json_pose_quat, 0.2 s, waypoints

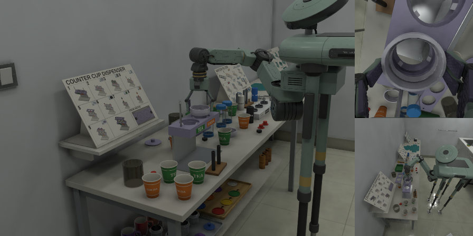R 607 62 234, 1 0 -100, 94 35 1, 94. Base. Camera -186 1445 682, 53 -80 -29, -84 -54 -4
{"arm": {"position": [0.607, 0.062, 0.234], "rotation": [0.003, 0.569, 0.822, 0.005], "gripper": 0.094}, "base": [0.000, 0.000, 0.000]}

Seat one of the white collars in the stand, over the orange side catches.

{"arm": {"position": [0.606, 0.062, 0.233], "gripper": 0.080}}
